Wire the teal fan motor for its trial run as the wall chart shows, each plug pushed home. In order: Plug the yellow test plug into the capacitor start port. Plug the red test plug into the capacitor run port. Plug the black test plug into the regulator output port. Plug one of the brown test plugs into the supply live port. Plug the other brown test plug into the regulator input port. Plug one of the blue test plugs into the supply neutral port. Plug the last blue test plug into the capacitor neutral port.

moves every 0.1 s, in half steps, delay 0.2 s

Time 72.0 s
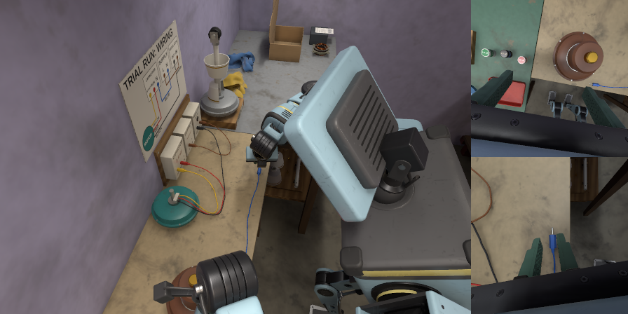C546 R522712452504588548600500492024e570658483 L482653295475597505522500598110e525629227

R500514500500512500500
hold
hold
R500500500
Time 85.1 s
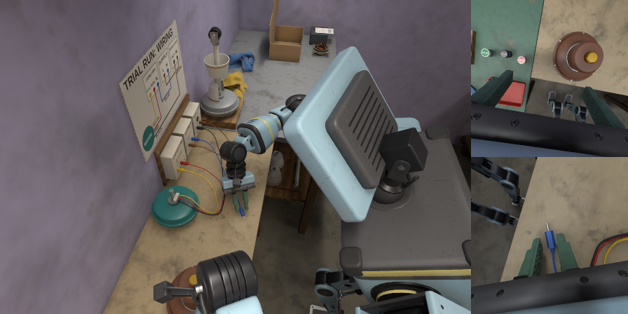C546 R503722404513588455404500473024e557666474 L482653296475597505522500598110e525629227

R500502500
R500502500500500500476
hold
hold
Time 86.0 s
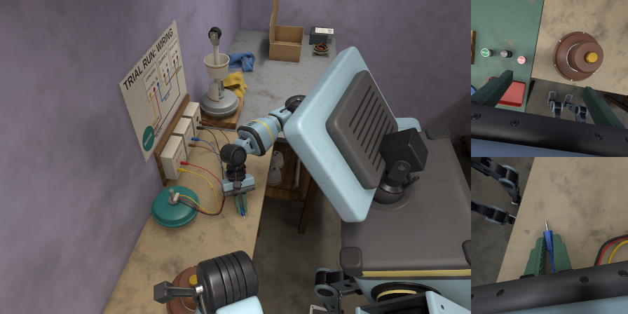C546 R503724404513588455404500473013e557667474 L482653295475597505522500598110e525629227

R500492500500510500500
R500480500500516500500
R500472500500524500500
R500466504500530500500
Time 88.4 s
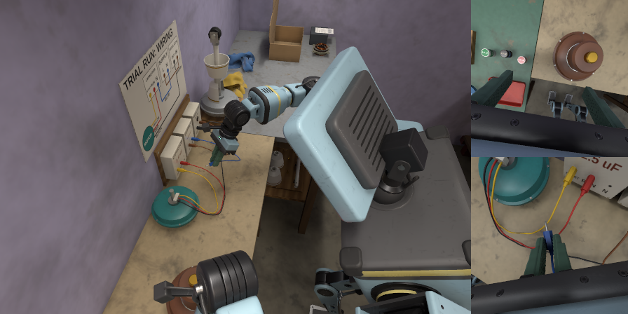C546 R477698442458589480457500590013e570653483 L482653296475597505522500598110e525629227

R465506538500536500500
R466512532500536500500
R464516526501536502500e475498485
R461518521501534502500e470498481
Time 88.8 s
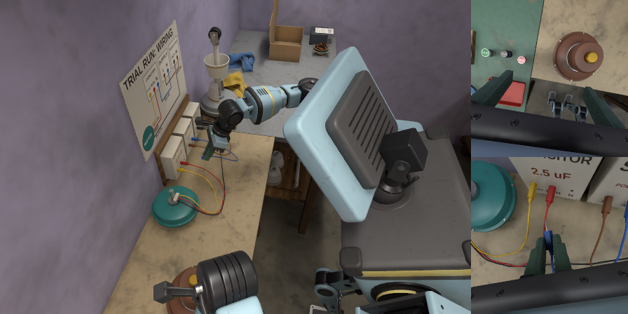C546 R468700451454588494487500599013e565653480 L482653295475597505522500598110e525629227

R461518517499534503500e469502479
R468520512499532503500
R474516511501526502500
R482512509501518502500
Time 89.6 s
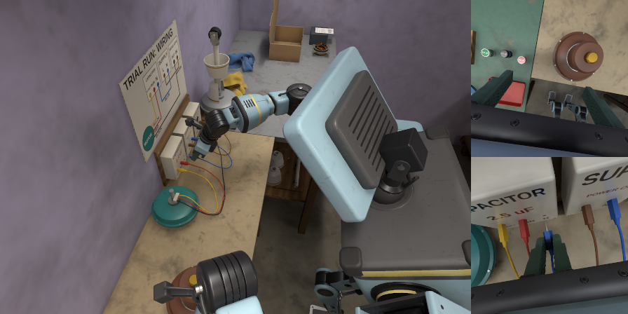C546 R457706457453587511523500597013e556655474 L482653295475597505522500598110e525629227

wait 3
R497500499
R493502500
R491504501
R489504502
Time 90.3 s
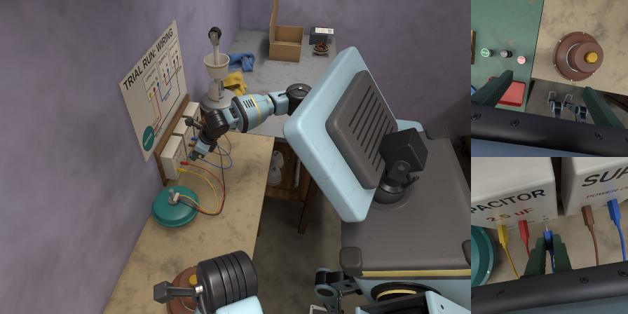C546 R457706457453587511523500597013e556655474 L482653296475597505522500598110e525629227

R489502502
R489500502
R489498502
R489500502
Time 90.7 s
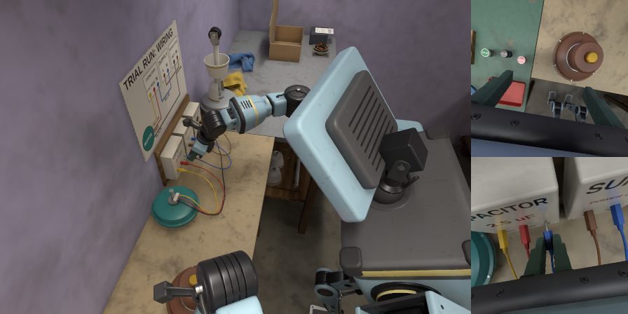C546 R454707457453587511523500597013e553655472 L482653295475597505522500598110e525629227

R487500501
R485500502
R485500502
R483500503
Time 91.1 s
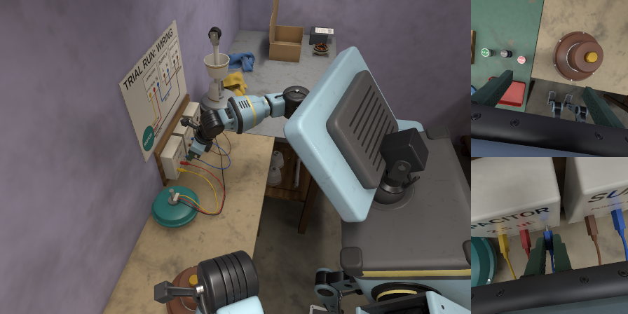C546 R452706458453588511523500597013e552655471 L482653295475597505522500598110e525629227

R481500504
R479500504
hold
hold
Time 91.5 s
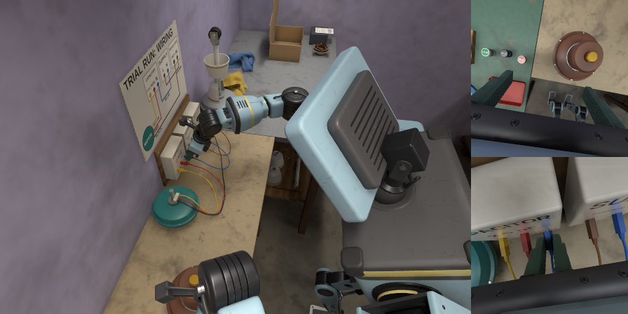C546 R451706458454588511523500597013e550656469 L483653295475597505522500598110e525629227

R496500500
R502500499
R503500498
hold
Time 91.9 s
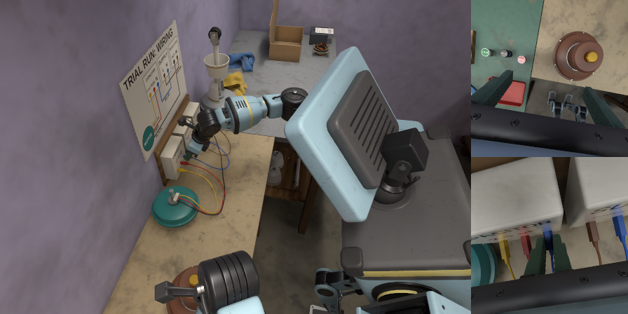C546 R451706458453588511523500597013e551656470 L482653295475597505522500598110e525629227

hold
R502498499
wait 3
R502498499500500500511
hold
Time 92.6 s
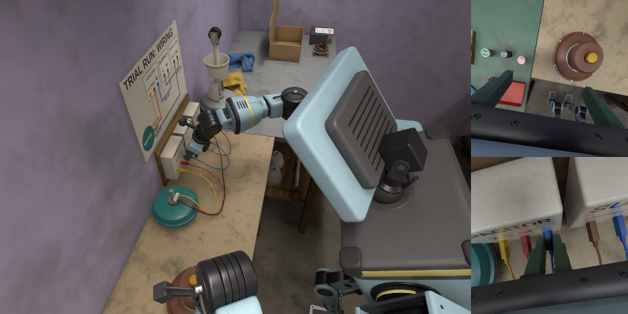C546 R451706458453587511523500597013e551656470 L482653296475597505522500598110e525629227

hold
hold
R503500501
R506494499
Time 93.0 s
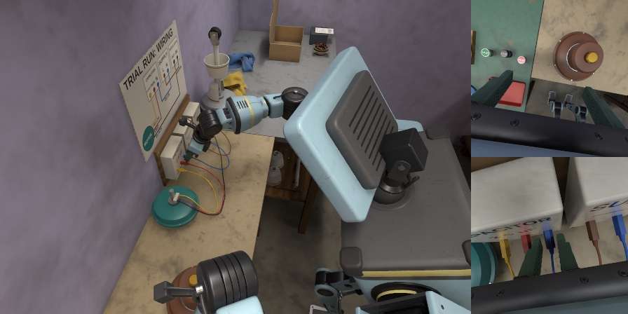C546 R451706458453587511523500597024e551656470 L482653295475597505522500598110e525629227

R512482497
R523470495
R537460492500500500508
R554450488
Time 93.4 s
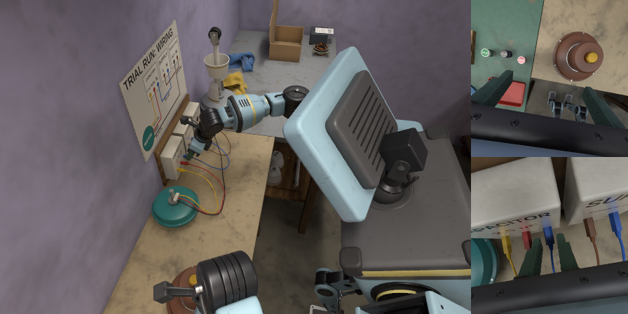C546 R454703457453587511523500597024e554654472 L482653295475597505522500598110e525629227

R566444486500500500510
R577442484e554474535
R581446484499500498507e551472530
R575452485e548478525
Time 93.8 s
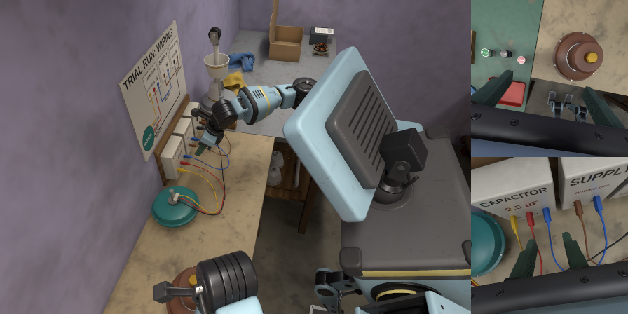C546 R468691454452587511523500597041e564649479 L482653295475597505522500598110e525630227

R560460487
R540474492
R522486494
R510494497
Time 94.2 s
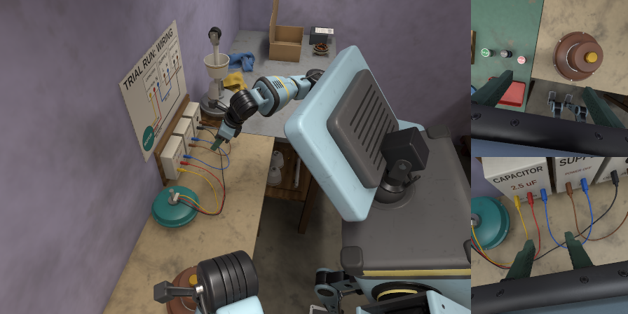C546 R482682451453587511523500597048e572646484 L482653295475597505522500598110e525629227

R502498499500500500503
hold
hold
hold
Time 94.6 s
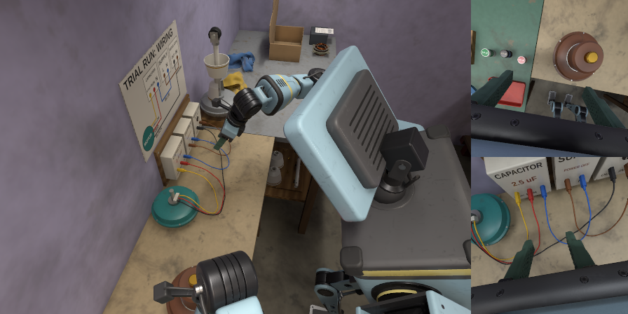C546 R483681450453588511523500597051e573646484 L482653295475597505522500598110e525629227

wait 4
R497500499
hold
R500500500
hold
hold
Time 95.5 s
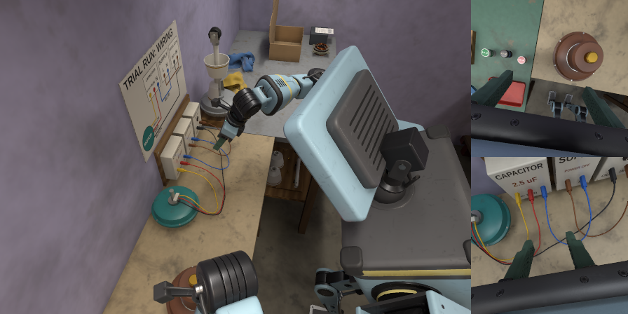C546 R483681450453588511523500597051e573645484 L482653295475597505522500598110e525629227

hold
hold
hold
hold
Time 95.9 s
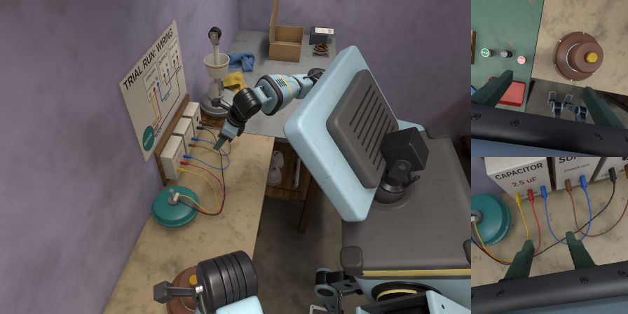C546 R483681450453588511523500597051e573645484 L482653295475597505522500598110e525629227

hold
hold
hold
hold
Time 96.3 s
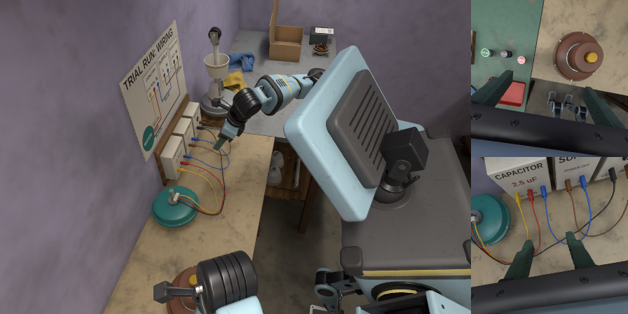C546 R483681450453588511523500597051e573645484 L482653295475597505522500598110e525629227

done
